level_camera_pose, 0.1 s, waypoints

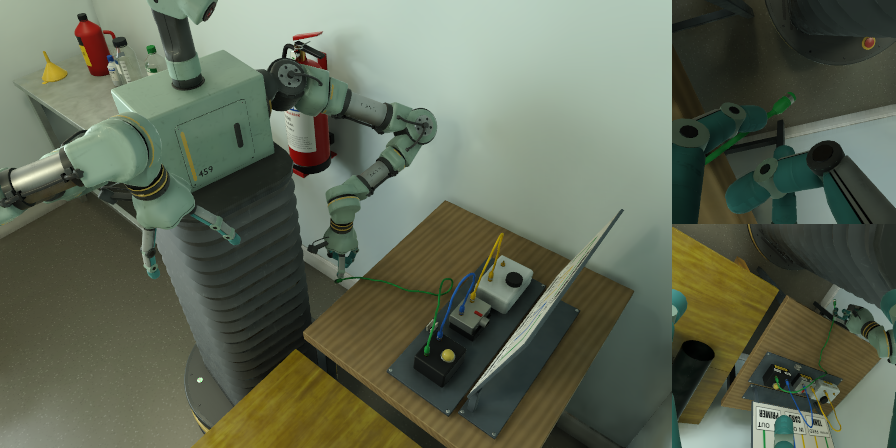R -280 613 627, 8 96 26, 61 -25 75, 142, tips 0 -82 147, 71 41 147, -71 41 147. L -39 1084 966, -8 100 -4, -90 -5 43, 34, tips 0 -29 102, 20 -11 146, -20 -11 146. Base. Camera 1890, -3 69 72, 100 4 0
R430653407508596526561475575142t500500500i500500500m500500500 L490771491492600496410495543034t500500500i500500500m500500500 B500500500

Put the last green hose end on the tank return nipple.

R430653407507597525562476575142 L489778491506599486415512551035i501500500
